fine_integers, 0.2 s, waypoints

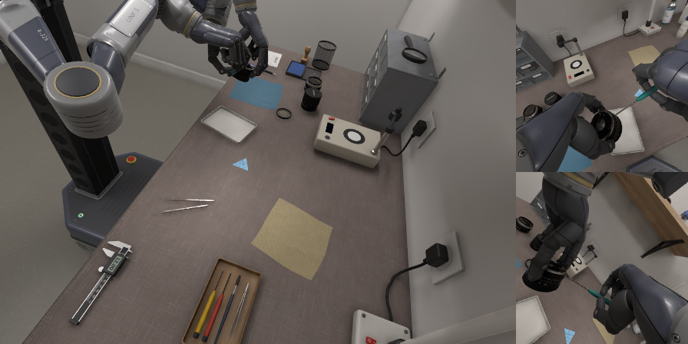R 495 2 223, 46 -7 -88, 85 31 42, 0, tips 18 36 107, 19 54 108, 7 46 63, -10 43 56, -22 42 51. L 475 108 187, -23 -35 -91, -97 1 24, 55, tips 15 -14 125, 24 -84 125, 6 -84 125, -10 -43 55, -22 -42 51. Camera 685 -605 596, -8 65 -75, 94 30 16
49509,237,22330,16046,21619,3134,0,1840,3587,10684,1893,5378,10767,676,4552,6302,-975,4283,5600,-2218,4156,5115,47547,10845,18694,19547,-18821,1104,5477,1542,-1429,12461,2381,-8368,12550,572,-8446,12523,-1005,-4328,5540,-2190,-4177,5074

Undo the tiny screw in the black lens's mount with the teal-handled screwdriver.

49512,524,22199,16146,21513,3135,57,1875,4480,10286,2104,4449,10117,676,4558,6300,-988,4313,5646,-2192,4156,5111,47547,10832,18746,19504,-18870,1107,4030,1861,-5532,11165,2187,-6152,12141,587,-6227,11908,-1019,-4358,5522,-2149,-4176,5071
